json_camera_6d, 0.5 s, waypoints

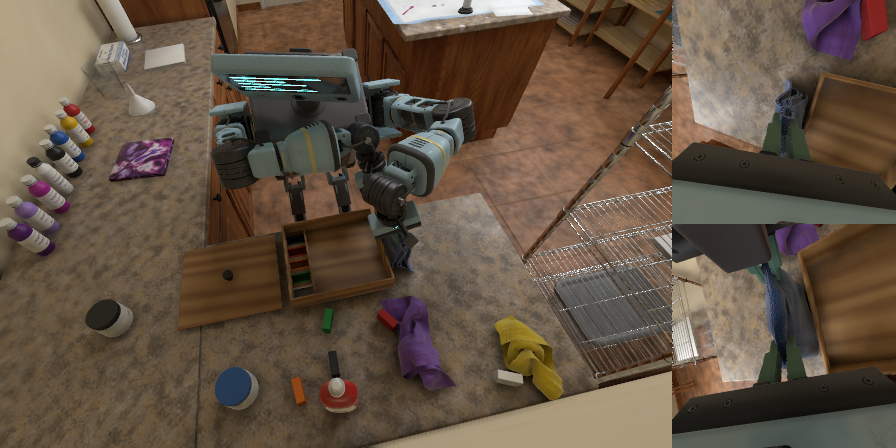R 148 -49 880, 41 78 48, -91 35 21, 9. L 168 39 825, 33 49 81, -93 32 19, 9. Base. Camera 1763, -5 -57 -82
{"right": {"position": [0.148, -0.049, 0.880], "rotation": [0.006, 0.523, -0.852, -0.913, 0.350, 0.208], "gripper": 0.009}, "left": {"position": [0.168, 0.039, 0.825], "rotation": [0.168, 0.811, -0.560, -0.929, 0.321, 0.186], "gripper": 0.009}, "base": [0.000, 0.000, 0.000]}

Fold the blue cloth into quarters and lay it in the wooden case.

{"right": {"position": [0.120, -0.028, 0.900], "rotation": [0.026, 0.573, -0.819, -0.910, 0.353, 0.218], "gripper": 0.006}, "left": {"position": [0.139, 0.059, 0.844], "rotation": [0.163, 0.796, -0.583, -0.922, 0.334, 0.198], "gripper": 0.007}, "base": [0.000, 0.000, 0.000]}
